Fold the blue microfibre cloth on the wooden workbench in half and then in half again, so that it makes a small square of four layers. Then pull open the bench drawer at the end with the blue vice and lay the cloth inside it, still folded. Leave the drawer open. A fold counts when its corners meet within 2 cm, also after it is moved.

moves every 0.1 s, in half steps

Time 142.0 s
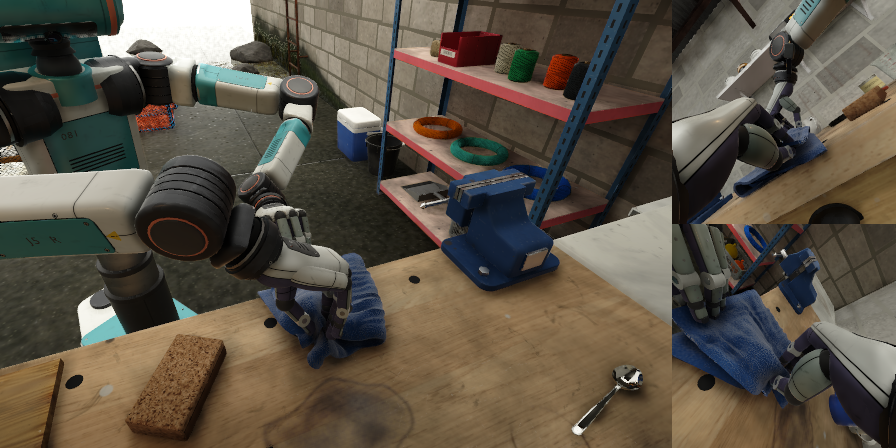C535 R497588323515598484589494546008t515531622i522556621m504553626r487548619l472549606e389548322 L481593351532551420480586547000t515459623i522447621m505450623r487453619l472450606e477566477

R499504504 L493500499
R496512507 L487500496
R495516509 L484500497
R496518507 L483500495
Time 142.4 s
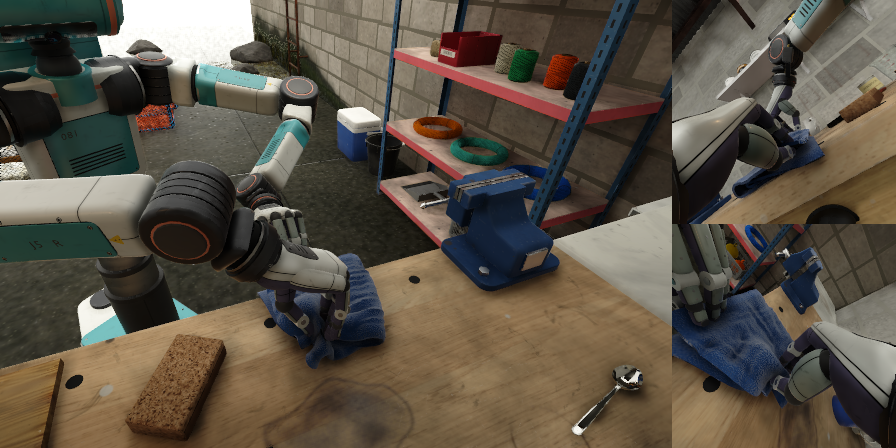C535 R496591324515598484589494546008t515531622i522556621m504553626r487548619l472549606e388549322 L479593350532551420480586547000t515459623i522447621m505450623r487453619l472450606e477566476

R498516509 L483502495
R496514507 L487502496
R496508504 L493500499
hold
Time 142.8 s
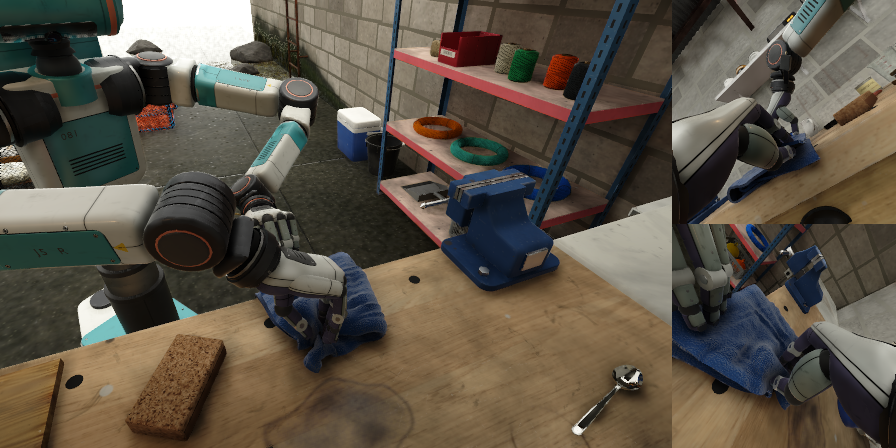C535 R495594325515598484589494545008t515531622i522556621m504553626r487548619l472549606e387551321 L476593349532551420480586547000t515459623i522447621m505450623r487453619l472450606e477567475

hold
L499498501
hold
R500500500
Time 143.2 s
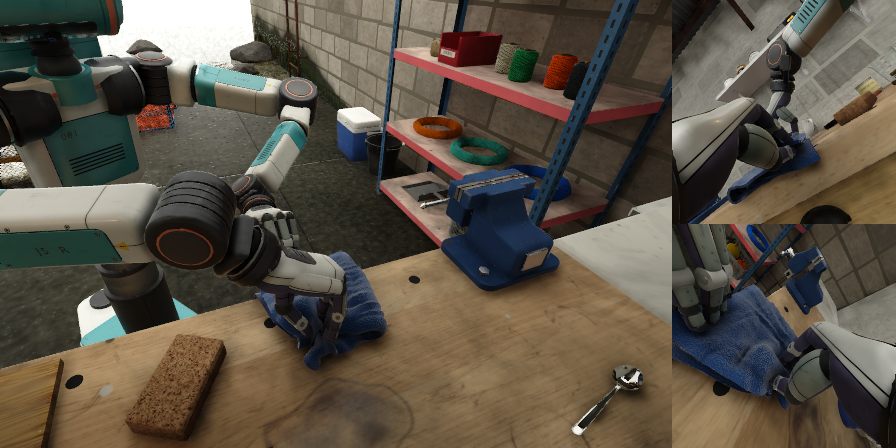C535 R495594326515598484589494546008t515531622i522556621m504553626r487548619l472549606e387551321 L476594349532551420480586547000t515459623i522447621m505450623r487453619l472450606e477567475

R500500500 L500498497503502500500
L498498496509502502500
R500500500 L500500494516504506500
L501502493522506509500
